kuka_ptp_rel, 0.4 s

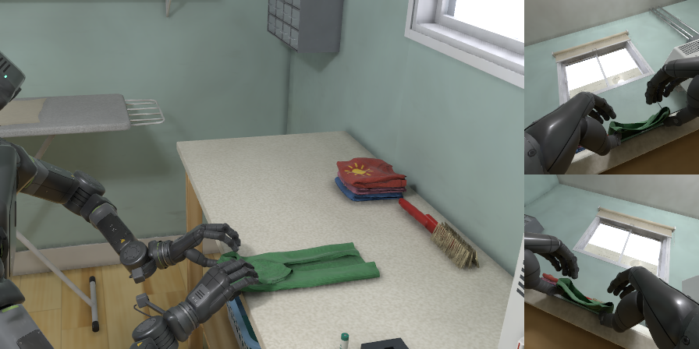R joints 45 39 -74 111 -72 -50 121, 536 -47 891, 85 43 -30, 33 1 94, 38, tips 18 18 124, 21 70 124, 4 73 124, -13 73 122, -28 75 109. L joints 50 41 -81 111 -71 -56 124, 537 57 891, 86 -42 -30, -33 0 -95, 27, tips 17 -29 122, 21 -69 124, 4 -74 124, -13 -73 121, -28 -75 109. Torso joints 216. Base. Camera 240 -1147 1638, 27 88 -40, 96 -28 3

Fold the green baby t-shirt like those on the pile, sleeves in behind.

R: PTP_REL {A1 0.64, A2 0.54, A3 0.74, A4 1.51, A5 3.34, A6 0.67, A7 -2.28}
R: GRIP(39.9)
R: SET_thumb({thumb_x -1.3, thumb_y -10.4, thumb_z 1.8})
R: SET_index({index_x 0.0, index_y 7.9, index_z 1.2})
R: SET_middle({middle_x 0.0, middle_y 4.8, middle_z 1.3})
R: SET_ring({ring_x 0.0, ring_y 4.9, ring_z 0.0})
R: SET_little({little_x -0.1, little_y 5.7, little_z 0.0})
L: PTP_REL {A1 0.72, A2 0.65, A3 0.79, A4 1.68, A5 3.13, A6 0.78, A7 -2.13}
L: GRIP(39.9)
L: SET_thumb({thumb_x -1.2, thumb_y 14.1, thumb_z 3.1})
L: SET_index({index_x -0.1, index_y -7.5, index_z 1.5})
L: SET_middle({middle_x 0.2, middle_y -2.9, middle_z 1.0})
L: SET_ring({ring_x 0.0, ring_y -4.4, ring_z 0.0})
L: SET_little({little_x -0.1, little_y -4.4, little_z 0.0})
